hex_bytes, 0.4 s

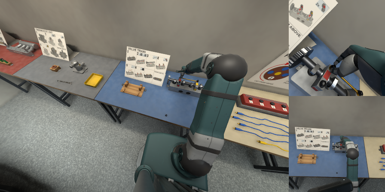R 335 635 626, 1 100 4, 24 -4 97, 5, tips 16 32 125, 16 60 125, 6 44 69. Base. Camera 780, 0 84 54, 100 0 0

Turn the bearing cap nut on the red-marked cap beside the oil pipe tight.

800800800800800800FD775A8467FB8987B97FA800800800800800800
